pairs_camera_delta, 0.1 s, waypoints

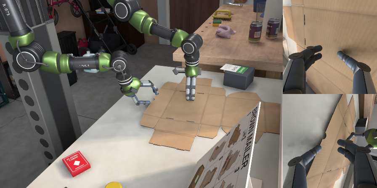R 44 12 1126, 77 38 52, 54 -82 -20, 41, tips 0 -31 146, 12 27 147, -12 27 147. L 221 14 1114, -5 100 -2, 24 3 97, 38, tips 0 28 145, 12 -28 146, -12 -28 146. Base. Camera 607, -8 -87 -49

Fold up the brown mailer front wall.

R: position x=+8 y=-17 z=-14 rotation rx=-0.2 ry=+0.3 rz=-0.1 grip=-1 thumb thumb_x=+0 thumb_y=+2 thumb_z=+0 index index_x=+0 index_y=-2 index_z=+0 middle middle_x=+0 middle_y=-2 middle_z=+0 | L: position x=-1 y=+10 z=+9 rotation rx=-0.4 ry=+0.1 rz=+0.4 grip=+30 thumb thumb_x=+0 thumb_y=+29 thumb_z=+1 index index_x=+0 index_y=+0 index_z=+0 middle middle_x=+0 middle_y=+0 middle_z=+0 | base forward=+0 left=+0 turn_left=+0.0
